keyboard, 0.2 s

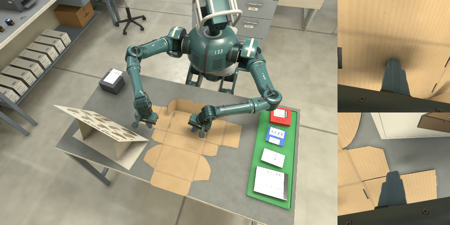R -197 999 590, 2 100 0, -94 2 34, 0. L 39 1044 579, -34 94 11, -88 -35 32, 0. Base. Camera 1059, -8 83 56, 100 9 0

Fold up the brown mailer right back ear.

R> a2 f1 s1
